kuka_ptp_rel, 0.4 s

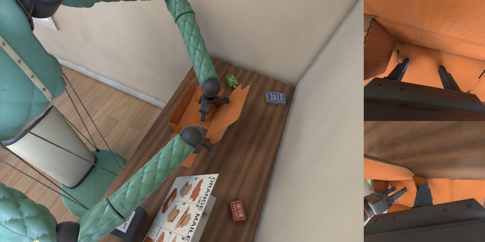R joints 44 6 -73 89 46 -67 68, 649 304 929, 9 48 -87, 9 -88 -47, 0. L joints 41 71 -75 106 64 -64 43, 592 492 875, 1 0 -100, 7 -100 0, 76. Torso joints 923. Base. Camera 748 -140 1801, -22 48 -85, 88 46 3

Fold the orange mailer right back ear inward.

R: PTP_REL {A1 -1.06, A2 -5.43, A3 0.47, A4 -7.62, A5 4.07, A6 0.83, A7 -2.92}
L: PTP_REL {A1 0.03, A2 -0.05, A3 0.00, A4 0.04, A5 -0.06, A6 -0.10, A7 0.09}
L: GRIP(76.2)
